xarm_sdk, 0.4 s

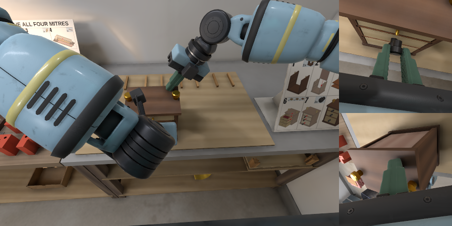R 570 -26 190, 1 54 -84, 1 -84 -54, 0. L 436 28 152, 66 0 -75, 1 -100 1, 19. Base. Head -3 50. Camera 185 -4 518, 64 -3 -77, -5 -100 0
right.set_servo_cartesian([570.3, -26.0, 190.5, -147.3, -0.7, -0.1])
right.set_gripper_position(0)
left.set_servo_cartesian([436.1, 27.6, 151.7, 179.6, -41.3, 0.6])
left.set_gripper_position(144)
base.move(0.0, 0.0, 0.0)
head.move(-3.0, 50.1)

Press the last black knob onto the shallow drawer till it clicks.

right.set_servo_cartesian([570.1, -26.7, 179.6, -148.2, -0.5, 0.0])
left.set_servo_cartesian([442.9, 30.0, 149.7, 179.5, -41.8, 0.7])
left.set_gripper_position(98)
base.move(0.0, -0.1, 0.0)
head.move(-3.1, 50.1)
